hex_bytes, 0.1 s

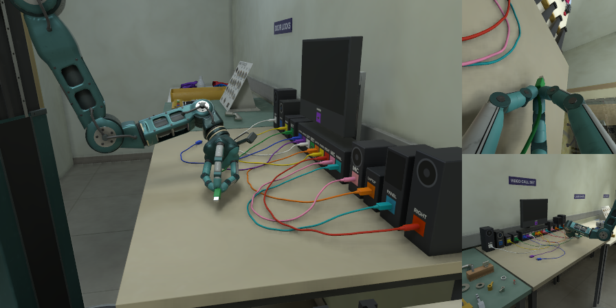R -40 312 742, -7 43 -90, -87 -48 -16, 2, tips 0 -11 154, 7 4 154, -8 4 153. Base. Camera 1210, -1 30 95, 100 3 0

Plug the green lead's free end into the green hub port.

8247EA7BB892863795FFF800800800800800800800800800800800800
